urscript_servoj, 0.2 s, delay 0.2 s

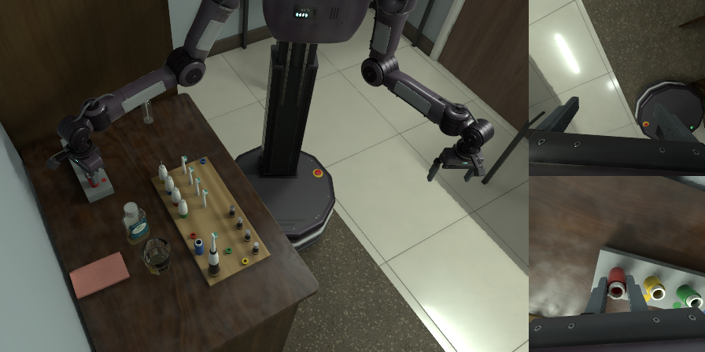R joints 15 23 54 58 -15 -84 -2, 359 -647 70, 0 0 -100, -65 -76 0, 25. L joints 0 0 37 96 1 -97 -38, 375 457 106, 0 0 -100, 0 -100 0, 110. Torso joints 842. Base. Camera 1217 -239 1256, -59 8 -80, 4 100 7
servoj([0.2551, 0.4032, 0.9443, 1.0038, -0.2551, -1.4708, -0.0406]) # right
rq_move(196) # right
servoj([0.0048, 0.0051, 0.6504, 1.6827, 0.0167, -1.6894, -0.6669]) # left
rq_move(0) # left
set_torso([0.842])
set_base([0.000, 0.000, 0.0000])

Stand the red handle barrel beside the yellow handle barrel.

servoj([0.2555, 0.4089, 0.9394, 0.9787, -0.2516, -1.4502, -0.0418]) # right
rq_move(223) # right
set_base([0.000, 0.000, 0.0001])
